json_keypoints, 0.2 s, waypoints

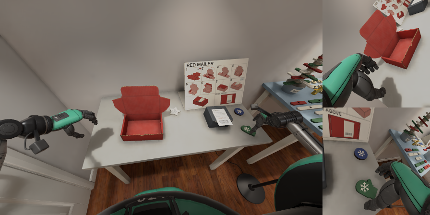R 376 -574 58, 3 4 -100, 68 -74 -1, 84, tips 15 -3 125, 21 96 125, 4 97 125, -13 97 121, -28 95 107. L 400 259 173, 14 -12 -98, -75 64 -18, 53, tips 15 -13 124, 21 -81 125, 4 -81 125, -13 -81 122, -27 -83 109. Base. Head -8 46. Camera 99 -11 606, 65 -10 -75, -14 -99 1
{"right": {"points": [372.5, -578.9, 178.0, 341.1, -535.8, 58.6, 411.5, -612.5, 57.8], "thumb": [15.1, -2.8, 124.5], "index": [20.8, 96.1, 125.4], "middle": [4.1, 96.5, 125.2], "ring": [-12.8, 97.0, 121.4], "little": [-27.6, 95.0, 107.0]}, "left": {"points": [383.4, 273.3, 291.3, 372.7, 282.2, 166.7, 427.1, 235.5, 180.1], "thumb": [15.2, -12.6, 124.1], "index": [21.0, -80.5, 125.3], "middle": [4.3, -80.7, 125.2], "ring": [-12.7, -81.0, 122.0], "little": [-27.4, -82.9, 109.4]}, "base": [0.0, 0.0, 0.000], "head": [-0.140, 0.802]}

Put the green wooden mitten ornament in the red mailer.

{"right": {"points": [371.4, -580.8, 145.7, 343.6, -541.7, 26.1, 406.9, -610.5, 25.5], "thumb": [15.1, 2.6, 125.0], "index": [20.8, 92.6, 125.9], "middle": [4.1, 93.0, 125.2], "ring": [-12.8, 93.0, 121.4], "little": [-27.6, 94.0, 107.0]}, "left": {"points": [383.8, 272.5, 291.2, 372.9, 281.8, 166.6, 427.3, 234.8, 179.7], "thumb": [15.3, -12.4, 124.2], "index": [21.0, -80.7, 125.3], "middle": [4.3, -80.8, 125.2], "ring": [-12.7, -81.1, 122.0], "little": [-27.3, -83.0, 109.4]}, "base": [0.3, 0.3, 0.000]}
